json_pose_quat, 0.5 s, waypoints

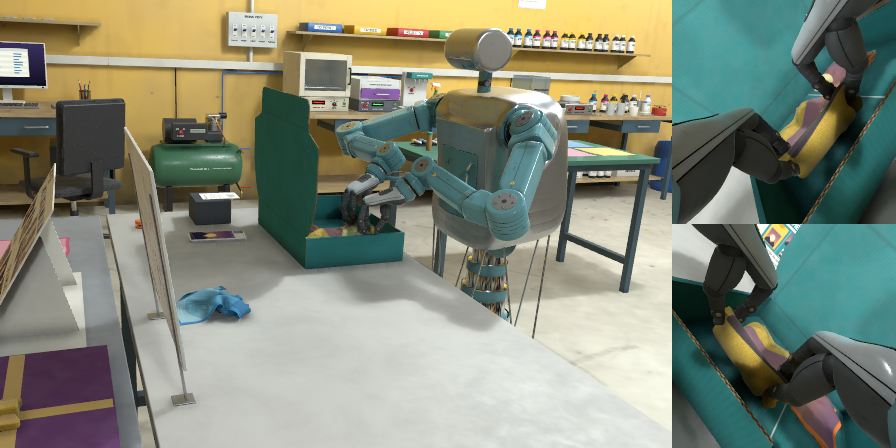R 452 -26 70, 19 6 -98, 94 27 20, 5, tips 15 32 125, 20 52 126, 4 52 126. L 455 97 70, 20 -6 -98, -94 29 -21, 4, tips 14 -31 125, 21 -49 125, 3 -49 125. Base. Camera 1164 1676 568, -35 -90 -27, -94 35 5
{"right": {"position": [0.452, -0.026, 0.070], "rotation": [0.060, 0.599, 0.794, 0.081], "gripper": 0.005, "thumb": [0.015, 0.032, 0.125], "index": [0.020, 0.052, 0.126], "middle": [0.004, 0.052, 0.126]}, "left": {"position": [0.455, 0.097, 0.070], "rotation": [0.060, -0.592, 0.799, -0.085], "gripper": 0.004, "thumb": [0.014, -0.031, 0.125], "index": [0.021, -0.049, 0.125], "middle": [0.003, -0.049, 0.125]}, "base": [0.000, 0.000, 0.000]}

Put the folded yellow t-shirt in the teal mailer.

{"right": {"position": [0.441, -0.026, 0.053], "rotation": [0.030, 0.597, 0.801, 0.042], "gripper": 0.000, "thumb": [0.017, 0.053, 0.119], "index": [0.020, 0.039, 0.121], "middle": [0.004, 0.045, 0.122]}, "left": {"position": [0.445, 0.097, 0.054], "rotation": [0.029, -0.590, 0.806, -0.047], "gripper": 0.000, "thumb": [0.017, -0.052, 0.119], "index": [0.019, -0.037, 0.121], "middle": [0.004, -0.044, 0.123]}}
